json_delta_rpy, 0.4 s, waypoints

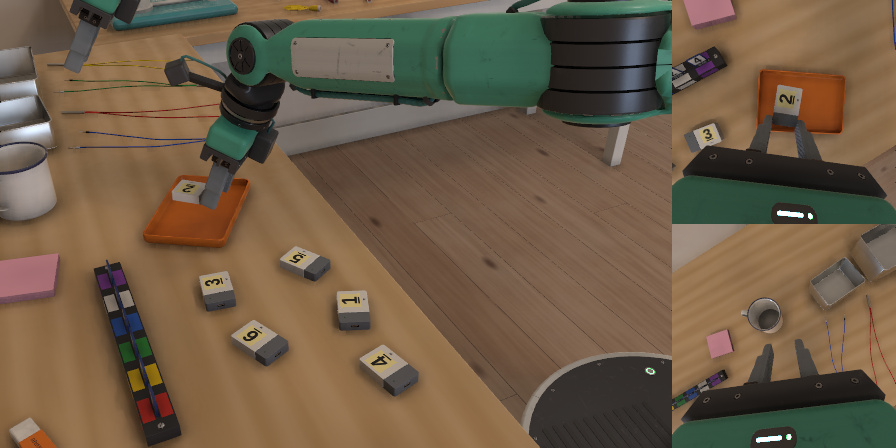R 897 -366 200, 48 -11 -87, -23 -97 -1, 32. L 752 -201 62, 33 -19 -92, -51 -86 0, 34. Camera 839 613 545, -24 -80 -56, -96 30 0

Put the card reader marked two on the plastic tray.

{"right": {"position": {"x": 2.0, "y": -6.9, "z": 0.0}, "rotation": {"roll": -0.1, "pitch": 0.1, "yaw": -0.2}}, "left": {"position": {"x": 9.1, "y": -11.2, "z": -38.0}, "rotation": {"roll": -0.2, "pitch": -0.6, "yaw": 0.1}, "grip": 0.23}}
